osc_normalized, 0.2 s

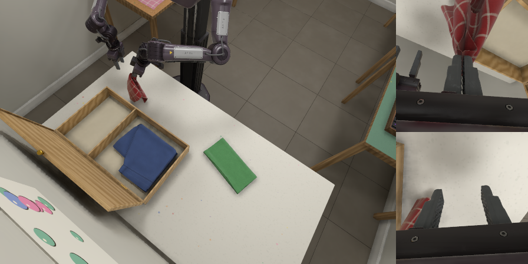R 421 -159 159, 2 6 -100, -93 -37 -4, 49. L 477 35 274, 20 -42 -89, 88 48 -3, 2. Base. Camera 937 681 1208, -39 -19 -90, -59 80 9

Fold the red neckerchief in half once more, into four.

[-0.003, -0.021, -0.017, 0.043, 0.063, 0.152, 0.11, -0.020, -0.040, 0.086, -0.060, -0.052, 0.164, 1.00, 0.000, 0.000, 0.000]
